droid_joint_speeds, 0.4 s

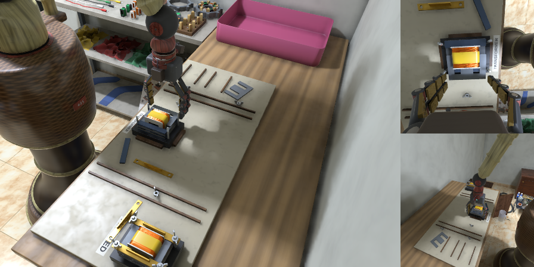R joints -8 17 35 103 0 24 98, 510 65 73, 1 0 -100, -100 1 -1, 106. Torso joints 260. Base. Camera 875 -547 692, -26 64 -72, 91 41 4

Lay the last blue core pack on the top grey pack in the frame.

[0.00, -0.13, -0.06, 0.06, 0.00, 0.14, -0.05, 0.20, 0.000, 0.000, 0.000, 0.000]
